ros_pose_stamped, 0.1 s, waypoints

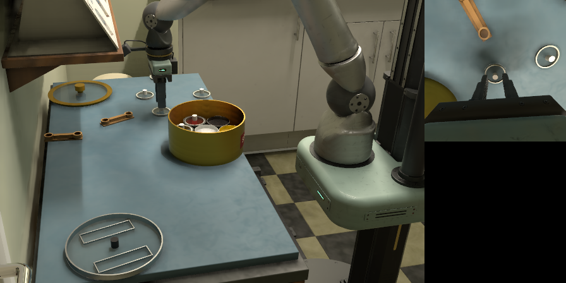R 480 -202 875, 0 0 -100, 0 -100 0, 30. Base. Camera 638 1080 1452, -20 -86 -48, -98 22 2
pose: {position: {x: 0.4803, y: -0.2020, z: 0.8753}, orientation: {x: 1.000, y: 0.002, z: -0.001, w: 0.001}}
gripper: {position: 0.0297}
base: {forward: 0.0000, left: 0.0000, turn_left: 0.000}

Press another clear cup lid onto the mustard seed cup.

pose: {position: {x: 0.4806, y: -0.2021, z: 0.8595}, orientation: {x: 1.000, y: 0.003, z: -0.001, w: 0.001}}
base: {forward: 0.0000, left: 0.0006, turn_left: 0.000}
